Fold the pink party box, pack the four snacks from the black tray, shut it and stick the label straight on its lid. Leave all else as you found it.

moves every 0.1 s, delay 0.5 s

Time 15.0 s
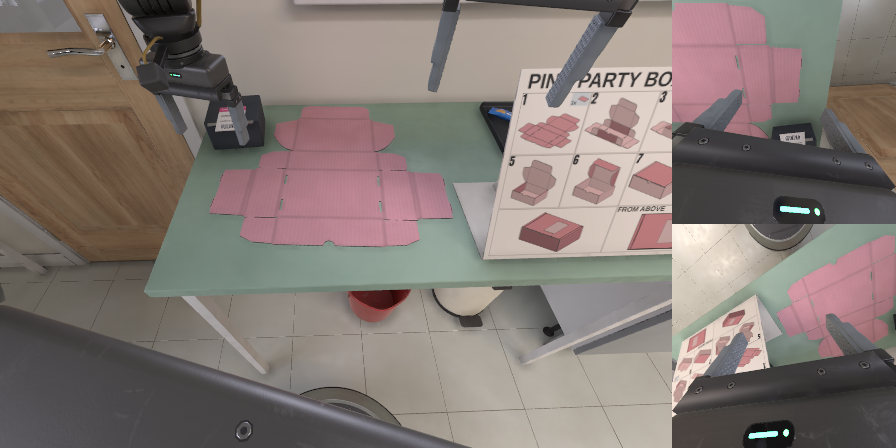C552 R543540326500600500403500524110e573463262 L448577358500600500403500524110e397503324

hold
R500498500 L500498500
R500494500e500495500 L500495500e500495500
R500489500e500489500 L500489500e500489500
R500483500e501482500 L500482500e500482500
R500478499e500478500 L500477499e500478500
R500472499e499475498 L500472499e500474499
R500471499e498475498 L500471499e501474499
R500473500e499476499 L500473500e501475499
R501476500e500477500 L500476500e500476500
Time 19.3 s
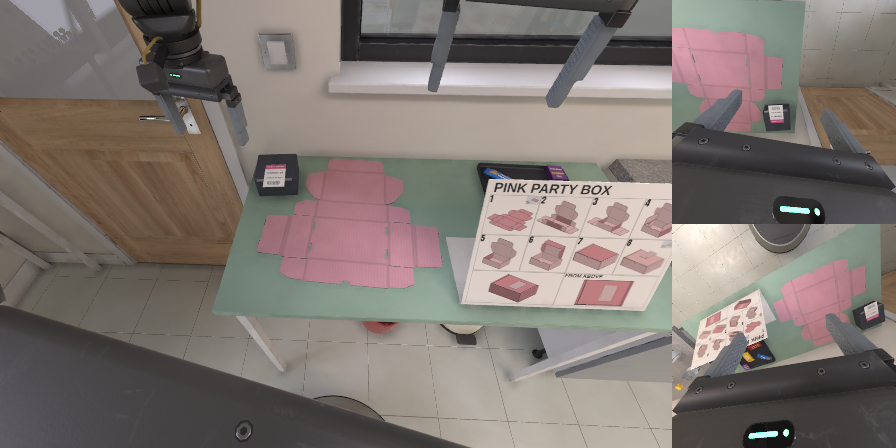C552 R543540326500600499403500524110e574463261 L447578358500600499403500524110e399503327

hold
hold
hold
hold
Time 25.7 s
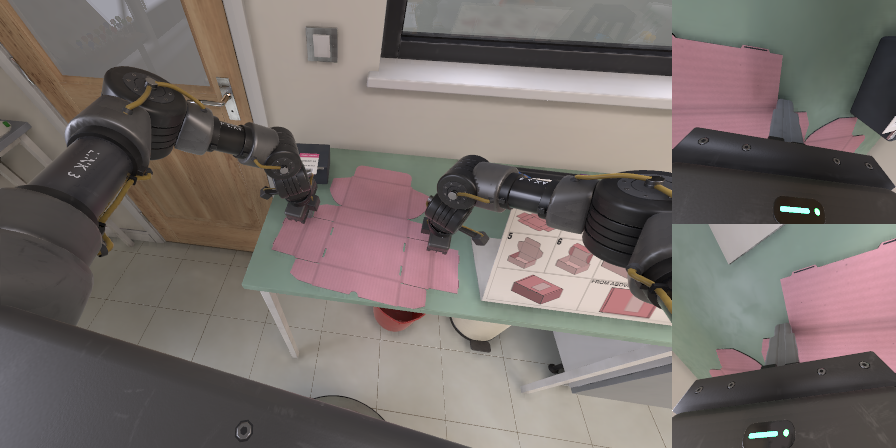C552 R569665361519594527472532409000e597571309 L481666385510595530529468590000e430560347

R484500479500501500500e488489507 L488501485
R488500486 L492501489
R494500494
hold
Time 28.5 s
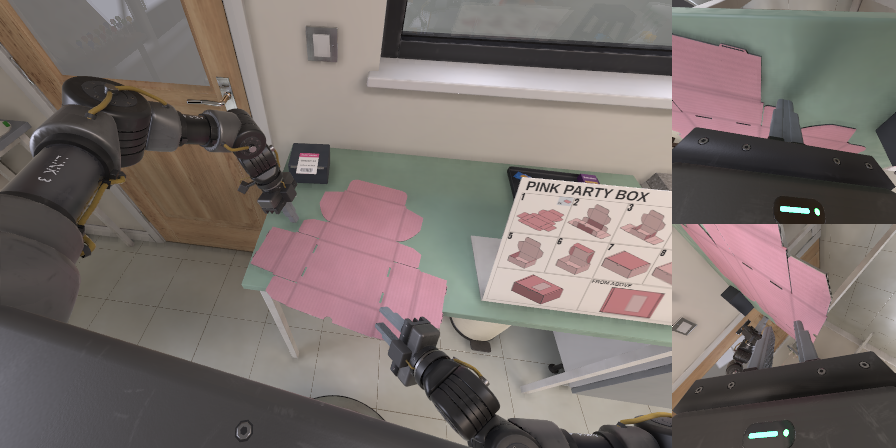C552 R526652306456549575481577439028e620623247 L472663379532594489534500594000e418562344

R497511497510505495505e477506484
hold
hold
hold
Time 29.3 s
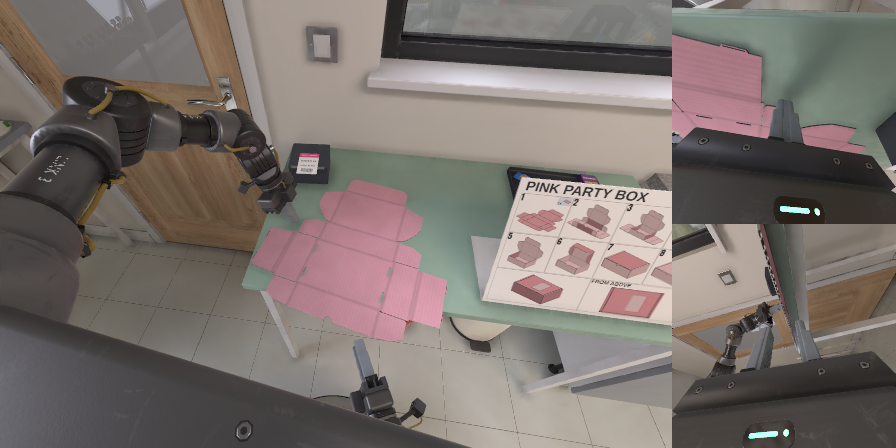C552 R514664296473503596498600496032e589641221 L472663379532594489534500594000e418562345

hold
R500500500
hold
hold
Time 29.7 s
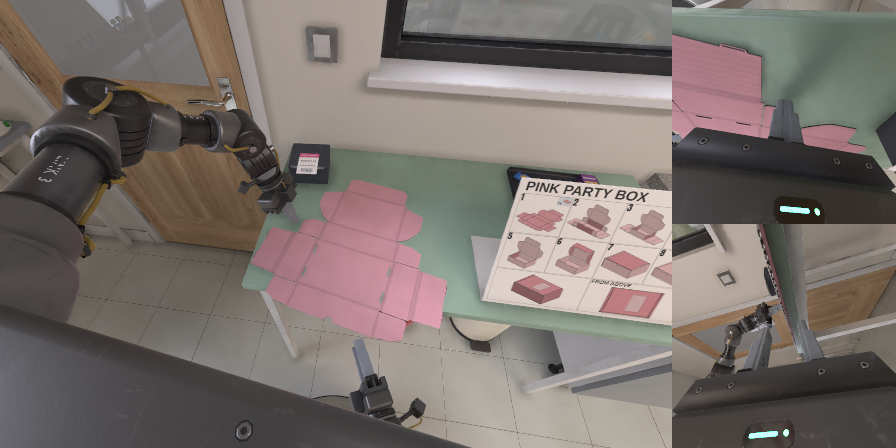C552 R513665296473504596498600495037e588641221 L472663379532594489534500594000e418562345

R495502516503500499503e492502502
R491504532505500498496e483504510
R488504545
R488502544502500499485
R491500531
R496500516
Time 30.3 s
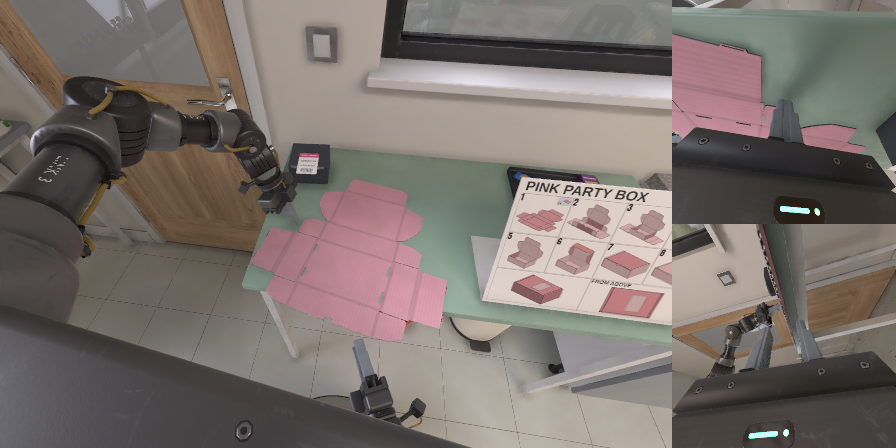C552 R514665296473504596498600495034e588641221 L472663379532594489534500594000e418562345

hold
hold
hold
R500500501500500500478
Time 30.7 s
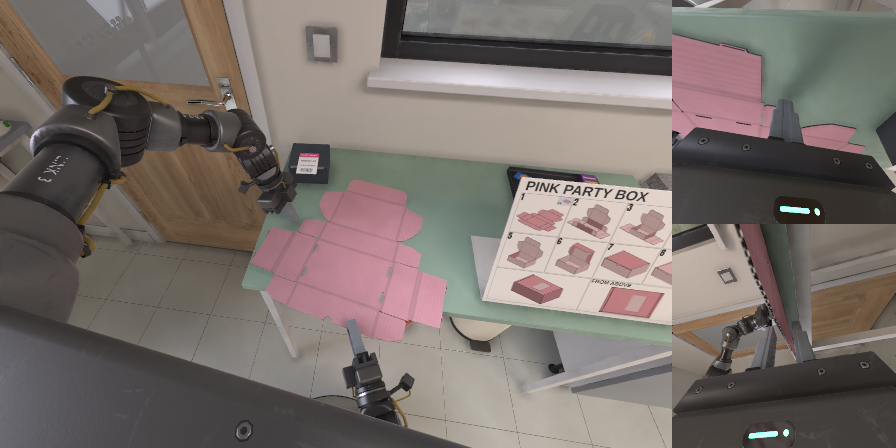C552 R510666307473500596500600500023e582642227 L472663379532594489534500594000e418562345

hold
hold
hold
hold
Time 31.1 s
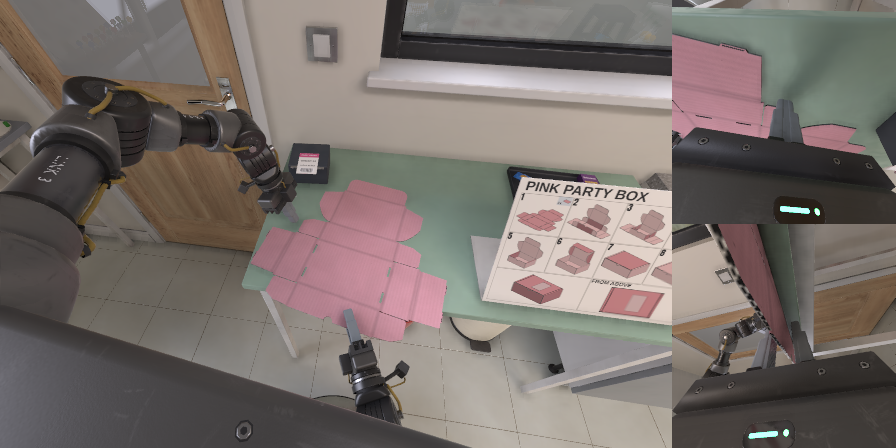C552 R508666313473500596500600500022e580642229 L472663379532594489534500594000e418562345

hold
hold
hold
R501496500500500502500
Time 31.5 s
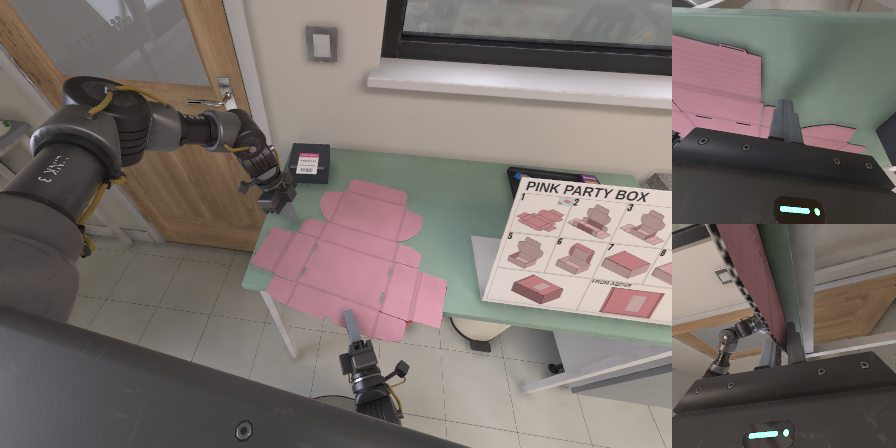C552 R508666313473500596500600500009e580642229 L472663379532594489534500594000e418562344

R501491500501500504500
R502486501503500507500
R502484501504500508500
R501486500503500507500
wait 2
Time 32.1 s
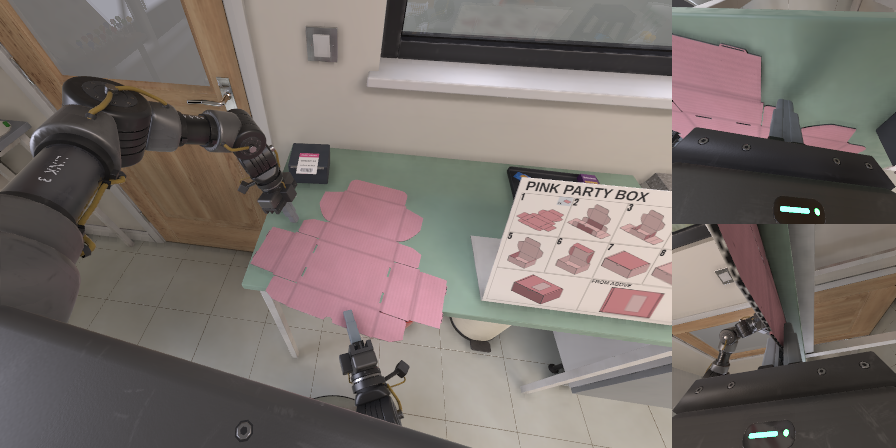C552 R508666313473500596500600500003e581642229 L472663379532594489534500594000e418562345

hold
L504501498497500493500
L509501496494500485500
L513502494492500479500
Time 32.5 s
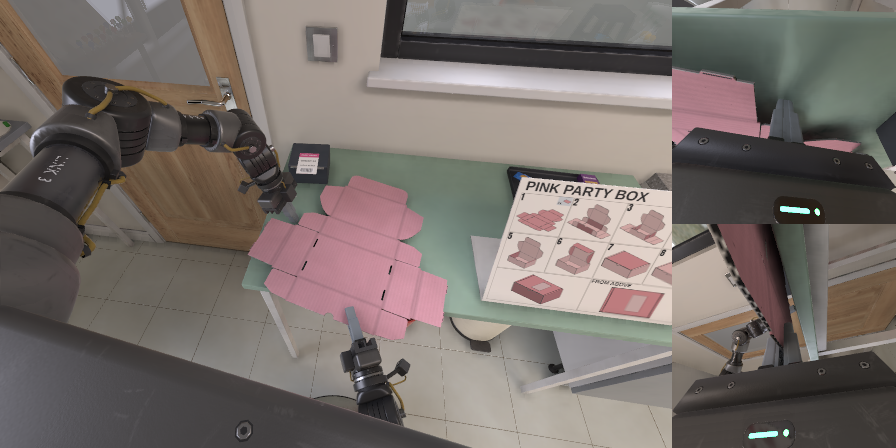C552 R509661314473495596492600503003e581642229 L472663379532594489534500594000e418562345

L516500494492500477500
R500502501495500501500 L516500494493500481500
R500504501488499501500 L516499494495500485500
R501504501479498503500 L513497495497500492500
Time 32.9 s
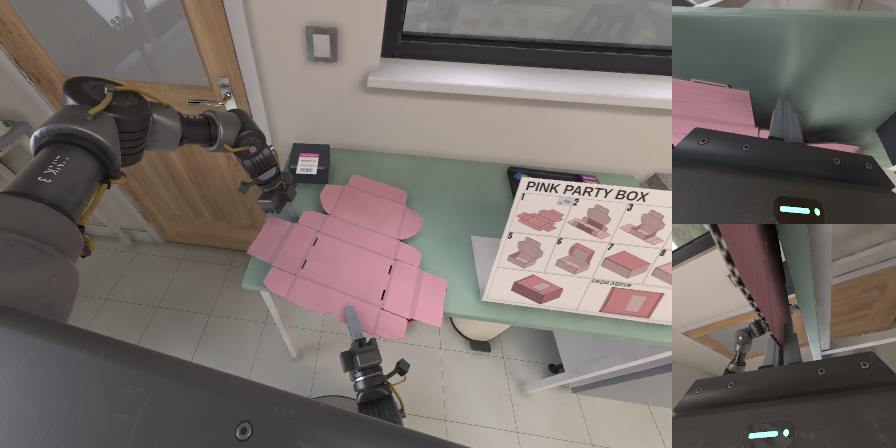C552 R509660314474494596490599504003e581642229 L472663379533594489534500594000e417562344

R500503501472497505500e518496507 L510496496
R499502502466497508500 L507494497
R499501504462497510500 L506494498
R499500504461497511500e519491529 L504493499
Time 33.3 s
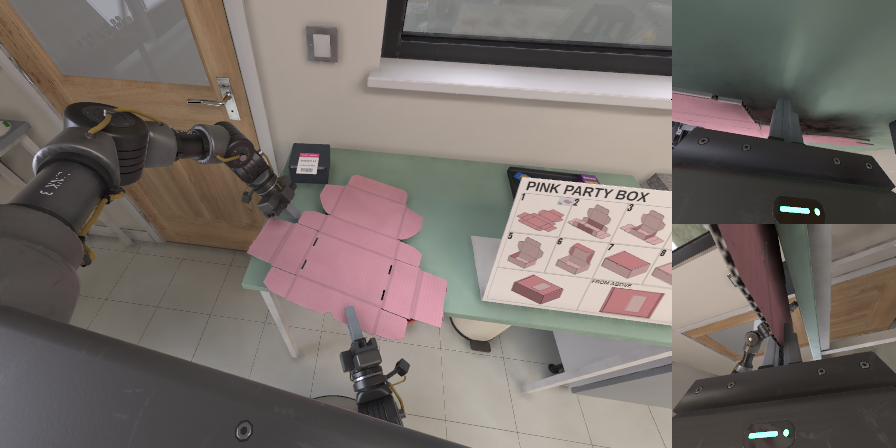C552 R509660314474495596490599502003e582642229 L478663376557579479534500594000e414570342

R500499505462497512500 L504492499501500501500
R500498504469498510500 L504492499501500502500
R502498503477499507500e529482537 L504494498501500503500
R501500501483500505500e524483531 L504495499501500503500
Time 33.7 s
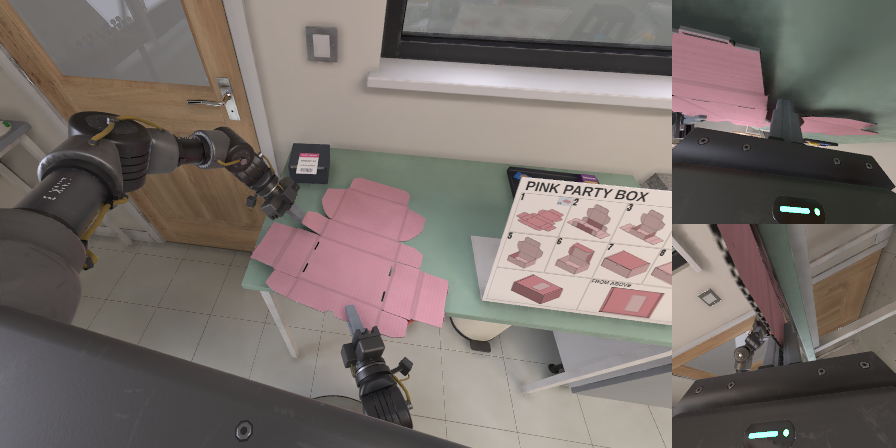C552 R509661315472524593485594471003e587641230 L482662375563574477534500594000e414572341

R500499501486500505500e519485526 L504495498
R500500501486499505500e510489521 L504495499501500502500
R500500501486499505500e501493520 L503496498501500502500
R502501501485499505500e494492526 L504496498501500503500
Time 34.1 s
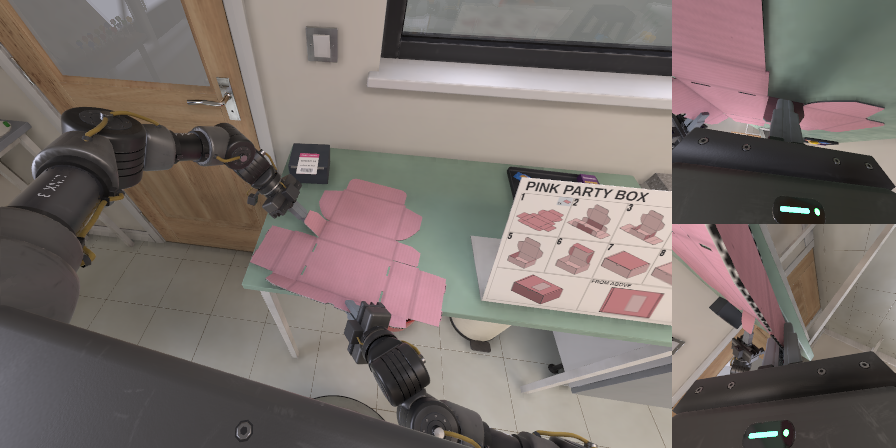C552 R509661316464559573475569432003e594637242 L484659375562575478533500594000e413570341

R502502501482499506500e493486538 L506496498501500505500
R503503503479499507500e495479547 L509495497502500506500
R503503504477499508500 L511495496503500507500
R503503504476499508500 L515497495503500510500
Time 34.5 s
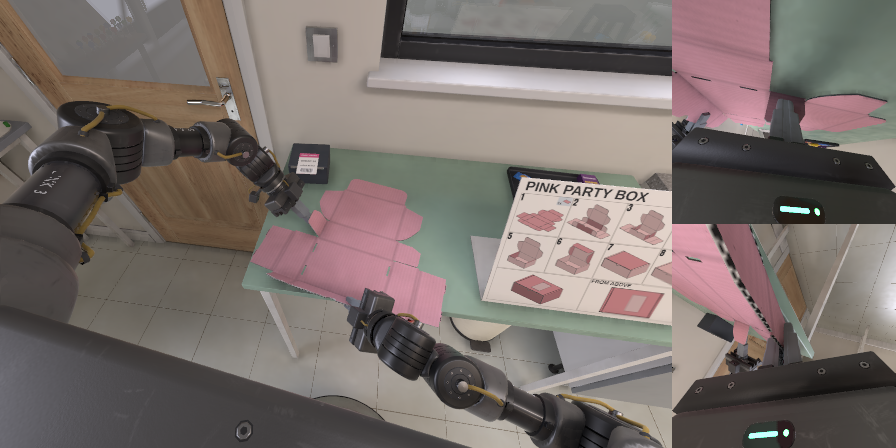C552 R509660317461568562471555422003e601632252 L485658374560577479533500594000e413568342

R503503504476499508500e504474535 L518498494504500513500
R502503503481499507500e506477527 L522502493505501515500
R502504501487500504500 L522506493506500515500
R501504500493500502500 L521511492505500514500
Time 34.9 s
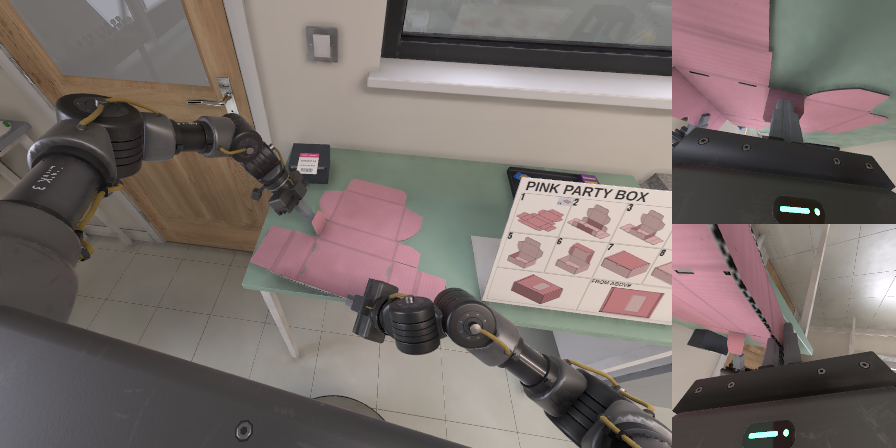C552 R510659318455576547468535412003e599628263 L487656373555581481533500594000e415566343

L519513493505500513500e539497504
L515515494504500511500
L512515496504500510500
L508514497502500507500
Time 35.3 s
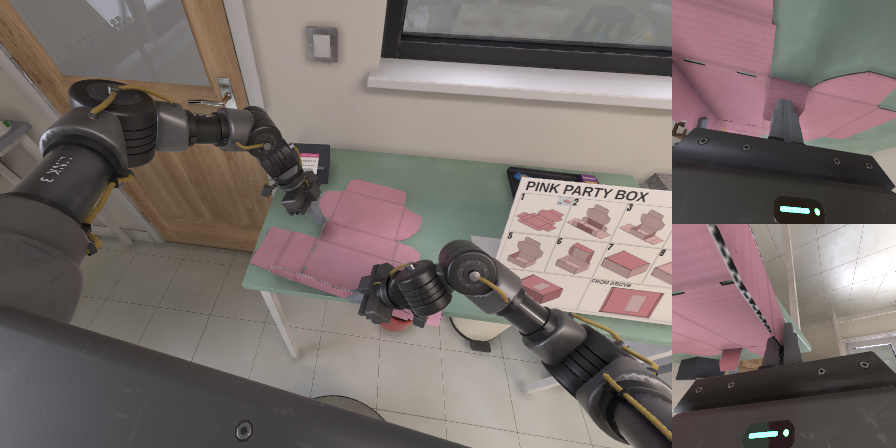C552 R510659320447581524467506406003e600619277 L493655371542589485533500594000e422562346

L505509498501500504500
L502505500501500502500
hold
hold
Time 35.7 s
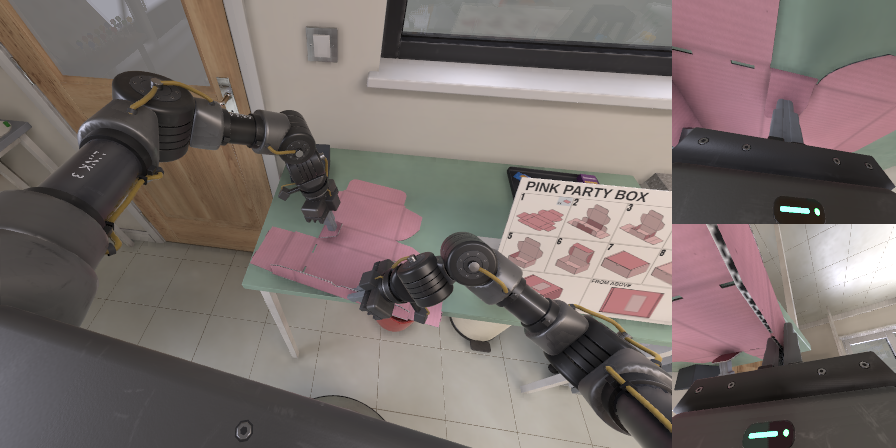C552 R511659321446581521466501406003e600617278 L500660369527596491534500594000e436561348

hold
L499489498
L496477495500500500520
L487464486499500497500
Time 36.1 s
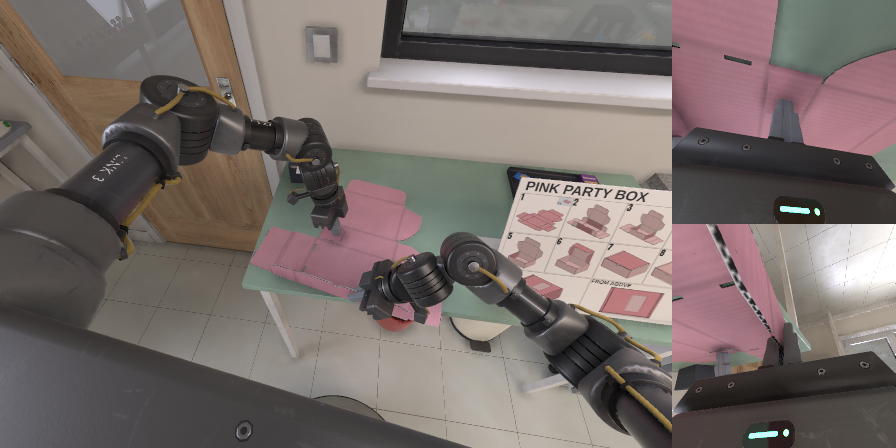C552 R511659321446581521466501406003e600617278 L502663368520598493533500594000e442563347

L475461476498500494540
L457464466496500491540e425480493
L445472461495500489540e414486484
L439483459495500488540e410495475
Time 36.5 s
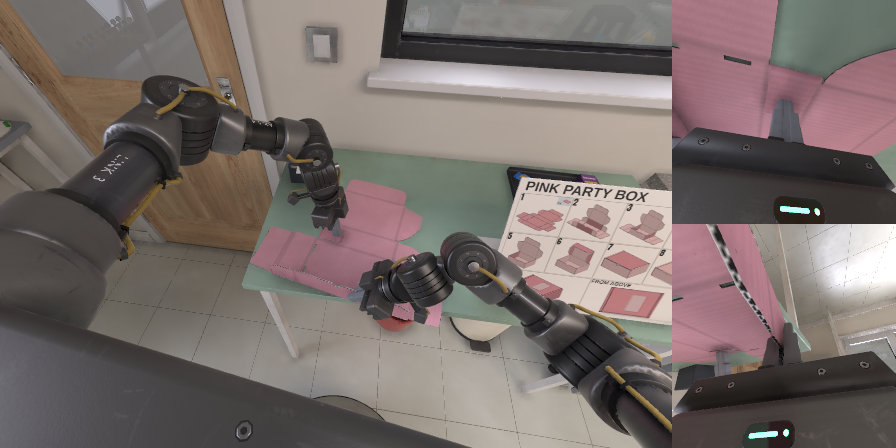C552 R511659320446582520466501406003e600617278 L502663368519598493533500594000e442562347

L440492460495500489540e416503468
L452503467496500492528e438507471
L467512477497500495500
L484526488
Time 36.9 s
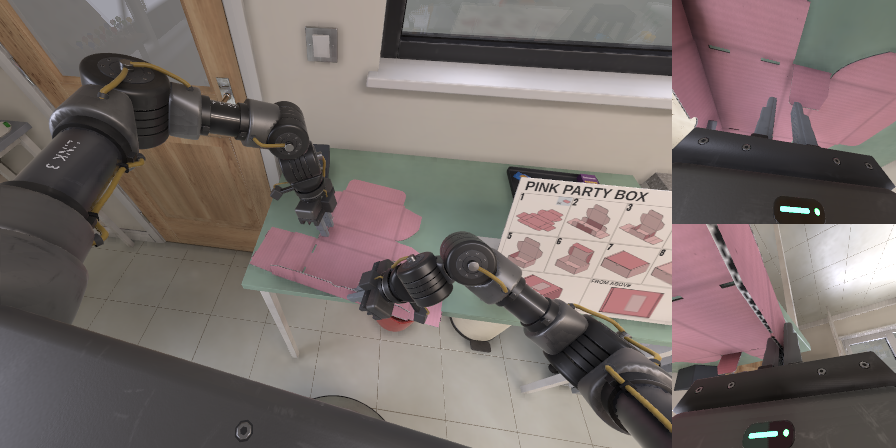C552 R510659320446582520467501406003e600617279 L496651362524597492533499594022e424554347

L494534496
L500529502
L503517507500500501490
L510507513501500503500
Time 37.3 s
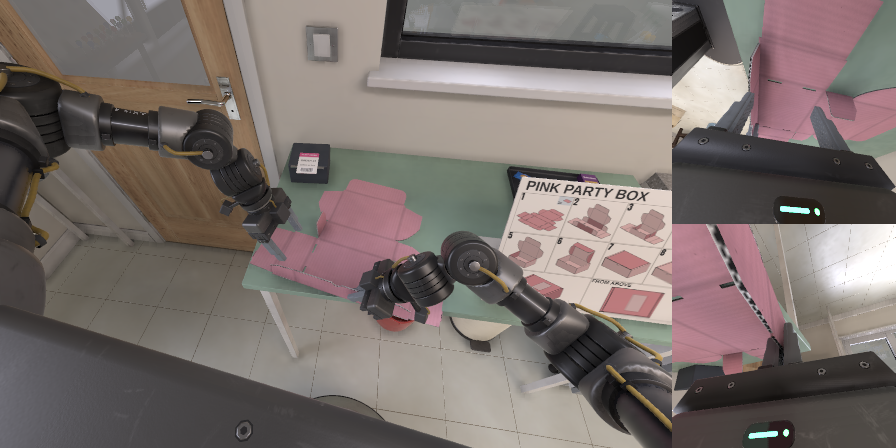C552 R511659321446582520467501406003e601617278 L473645346538592487533499594086e395553336

L517502517502500505472
L525500517503500507500
L531500513503500508486
L534501503503500508500e544496518
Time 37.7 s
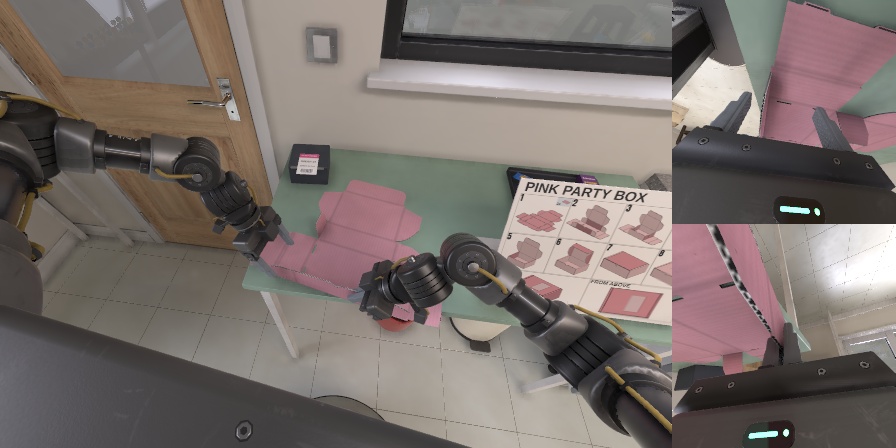C552 R511659320446582520467501406003e600618278 L469656342540591486533500594086e391560334

L534502494503500507517e542497515
L531503488503500506500
L529504487503500506540
L523505488502500505530
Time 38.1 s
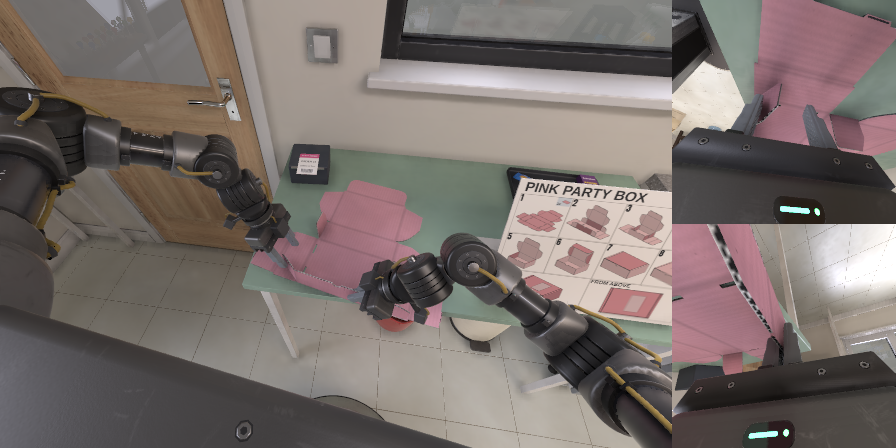C552 R511659321446582521466501406003e601618278 L474658348535593487533500594056e400561338

L518504491
L509503495
L505501499500500501505
L505499510501500504500
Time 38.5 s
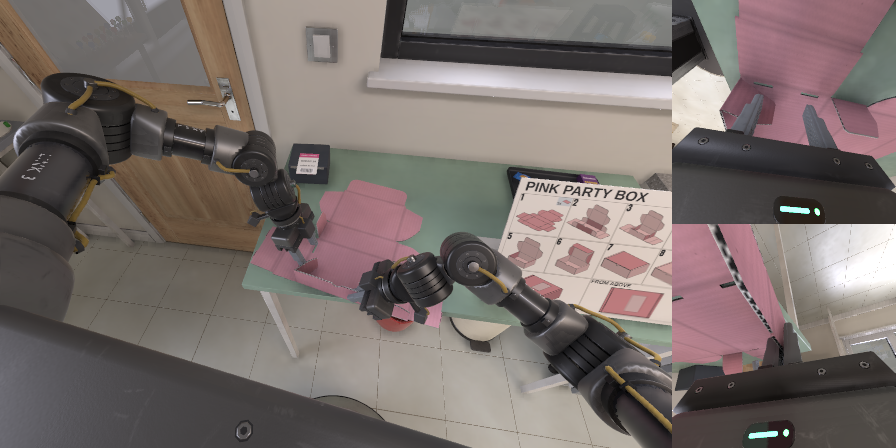C552 R511659320446582520466501406003e600617278 L485658348527596490534500594056e416560344

L510497523503500507500
L516496540504499510500
R501504500 L518499550505499512500e555490503
L511503548504500511500e551493501
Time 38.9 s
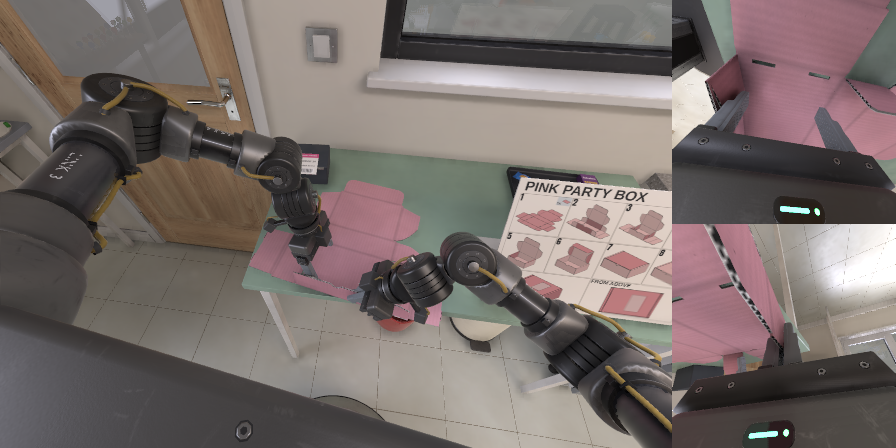C552 R510659320446582520468501405003e600617279 L493659344521597492534500594093e425561346

L500506540504500509500
L484508529503500506500
L475508520502500504500
L475506509
